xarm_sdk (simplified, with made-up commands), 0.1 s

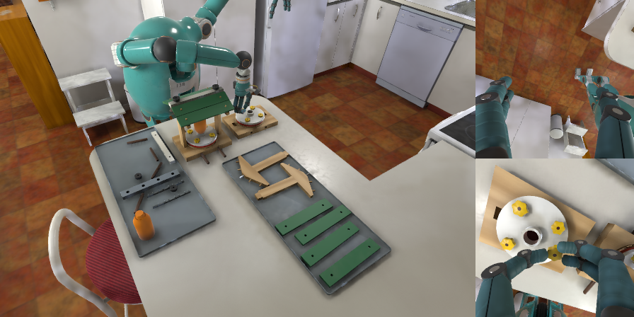R 524 -13 90, 4 -2 -100, 17 -99 3, 15, tips 0 -18 130, 12 11 129, -12 17 131. L 336 519 340, 0 0 -100, 0 -100 0, 126, tips 0 75 145, 12 -74 147, -12 -74 147. Base. Camera 1228 -903 874, -46 56 -69, 77 64 0
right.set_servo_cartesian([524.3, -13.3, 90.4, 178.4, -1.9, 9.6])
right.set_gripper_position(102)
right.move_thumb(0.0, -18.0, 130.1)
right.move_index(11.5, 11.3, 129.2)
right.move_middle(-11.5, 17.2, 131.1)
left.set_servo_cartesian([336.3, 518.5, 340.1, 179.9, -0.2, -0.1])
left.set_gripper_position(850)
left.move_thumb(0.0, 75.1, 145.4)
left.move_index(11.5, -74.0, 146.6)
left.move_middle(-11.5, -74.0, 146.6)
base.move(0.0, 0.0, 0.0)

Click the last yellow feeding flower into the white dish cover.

right.set_servo_cartesian([490.1, 4.6, 80.8, 179.6, -0.5, 12.3])
right.set_gripper_position(5)
right.move_thumb(0.0, -6.7, 123.6)
right.move_index(11.5, 7.9, 128.2)
right.move_middle(-11.5, 3.7, 123.2)
left.set_servo_cartesian([336.3, 518.6, 339.9, 180.0, -0.2, -0.1])
base.move(0.1, -0.1, 0.0)
